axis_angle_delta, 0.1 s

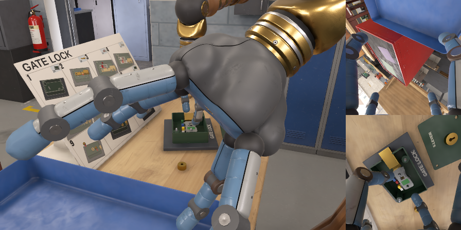R 553 -56 928, 0 0 -100, -35 94 0, 63, tips 0 -41 179, 146 0 158, 0 41 179, -143 0 160. L 586 482 1090, 69 32 -64, -49 -45 -75, 195, tips 0 110 179, 110 0 179, 0 -110 179, -110 0 179. Base. Camera 517 700 1274, 10 -90 -42, -99 -10 -2

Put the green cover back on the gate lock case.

right position: 0.0 0.0 0.0; rotation: -0.01 0.95 0.32 0.1; gripper: 6.2; thumb: 0.0 0.0 0.0; index: 0.0 0.0 0.0; middle: 0.0 0.0 0.0; ring: -0.2 0.0 -0.2
left position: 0.0 0.0 0.0; thumb: 0.0 0.0 0.0; middle: 0.0 0.0 0.0
base: 0.0 0.0 0.0
